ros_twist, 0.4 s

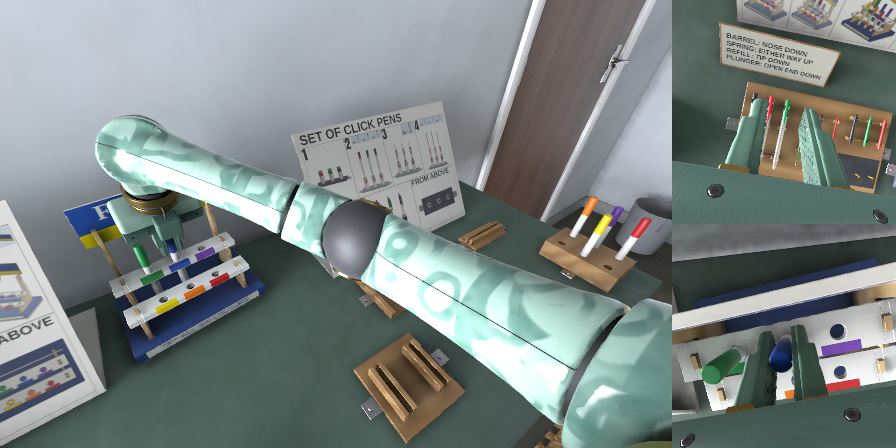R 696 -35 135, 33 4 -94, 13 -99 0, 13. L 416 443 242, 42 0 -91, 0 -100 0, 26. Base. Head -33 37. Camera 200 -48 483, 67 -44 -60, -55 -84 0

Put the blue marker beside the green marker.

right_twist: {linear: {x: -0.001, y: 0.001, z: -0.008}, angular: {x: 0.00, y: 0.00, z: 0.00}}
right_gripper: {position: 0.000}
left_twist: {linear: {x: 0.000, y: 0.000, z: 0.000}, angular: {x: 0.00, y: 0.00, z: 0.00}}
left_gripper: {position: 0.026}
cmd_vel: {linear: {x: 0.000, y: 0.000}, angular: {z: 0.000}}
head: {pan: 0.00, tilt: 0.00}
